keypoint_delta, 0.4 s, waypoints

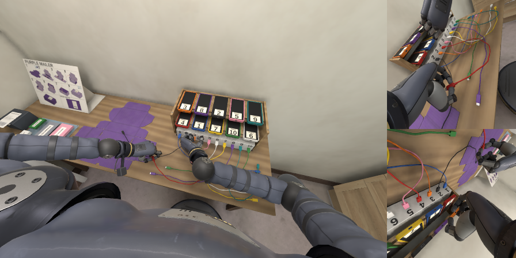R 12 526 327, 35 26 90, -88 43 21, 7, tips 17 31 107, 18 62 108, 7 44 74, -10 40 66, -22 39 60. L -197 614 246, 9 100 -2, -88 6 -48, 1, tips 16 -35 106, 19 -58 109, 7 -45 63, -10 -43 56, -22 -42 51. Base. Head 14 55. Camera 691, 0 82 57, 100 0 0

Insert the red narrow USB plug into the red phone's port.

R500500500504498499496502501t500500500i500500500m500500500r500500499l501500499 L526468532500499493495500481t504479486i504520486m500500501r500500500l500500500 B500500500 E501500
